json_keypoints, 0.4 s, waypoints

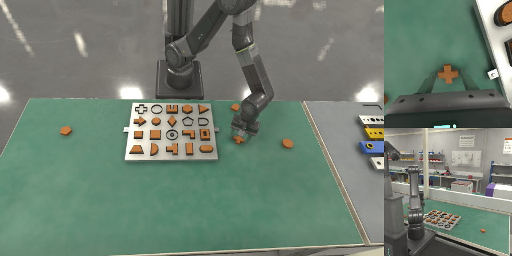R 453 260 20, 0 0 -100, -41 -91 0, 63. Base. Camera 1004 -47 853, -59 9 -80, 6 100 7
{"arm": {"points": [452.9, 260.1, 139.6, 470.0, 297.4, 19.5, 436.3, 222.0, 19.7]}, "base": [0.0, 0.0, 0.000]}

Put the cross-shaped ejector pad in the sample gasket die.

{"arm": {"points": [454.0, 260.0, 140.1, 462.2, 279.2, 20.0, 444.8, 240.3, 20.2]}}
